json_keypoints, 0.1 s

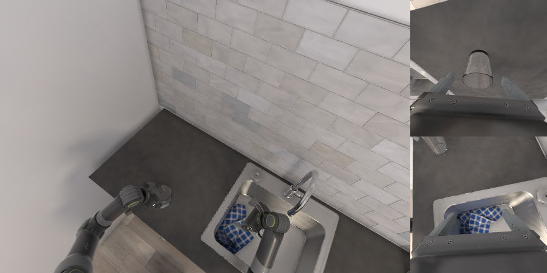R 644 -77 291, 7 52 -85, 99 -12 0, 110. L 496 296 271, 48 -13 -87, 26 97 0, 110. Camera 313 -25 1267, 49 28 -83, 56 -83 6
{"right": {"points": [636.1, -139.8, 393.0, 579.5, -69.1, 291.0, 708.5, -85.0, 291.2]}, "left": {"points": [438.6, 311.7, 375.3, 513.2, 359.1, 271.3, 479.7, 233.5, 271.4]}}

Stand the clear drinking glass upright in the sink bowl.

{"right": {"points": [636.4, -140.1, 392.5, 579.8, -69.2, 290.6, 708.8, -85.2, 290.7]}, "left": {"points": [449.6, 307.4, 355.2, 524.2, 354.9, 251.3, 490.8, 229.3, 251.2]}}
